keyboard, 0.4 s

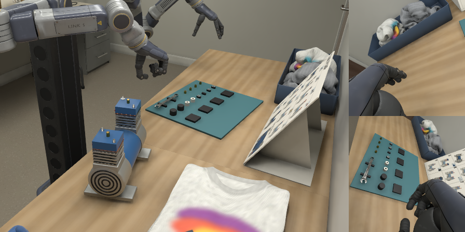R -52 430 997, -1 100 0, 81 1 59, 8, tips 17 31 107, 18 63 108, 6 44 72, -10 40 65, -22 40 58. L 171 451 1583, 0 100 0, -99 0 15, 96, tips 15 12 123, 21 -106 124, 4 -106 125, -13 -107 122, -28 -104 102. Base. Camera 1425, 2 49 87, 100 -5 0

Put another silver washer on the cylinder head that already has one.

R> d53 f24 w77 x1 middle 0 0 1 little 0 -1 1
